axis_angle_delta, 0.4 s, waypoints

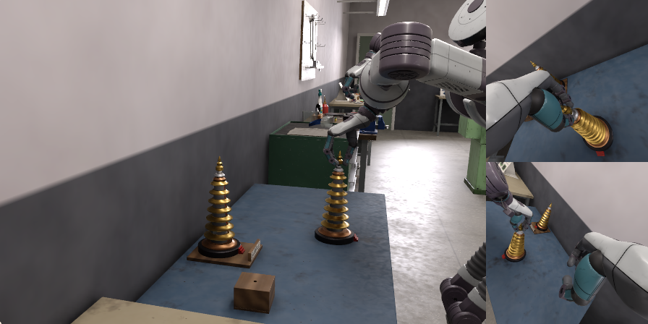R 506 -194 470, 2 2 -100, 83 55 3, 13, tips 24 35 133, 26 81 136, 9 54 93. L 541 144 284, 3 1 -100, -95 -30 -3, 14, tips 21 -39 154, 34 -74 156, 9 -74 154. Base. Camera 464 1707 603, 26 -94 -21, -96 -26 1

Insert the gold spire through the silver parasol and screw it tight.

right position: -0.1 0.0 0.0; rotation: -0.86 0.24 0.46 0.1; gripper: 1.3; thumb: 0.0 0.0 0.0; index: 0.0 0.0 0.0; middle: 0.0 0.0 0.0
left position: 0.0 0.0 -0.2; rotation: -0.02 -0.02 -1.00 1.2; gripper: 0.0; thumb: 0.2 -1.2 -0.3; index: -0.2 1.0 -0.3; middle: 0.0 0.2 -0.1
base: 0.0 0.0 0.0
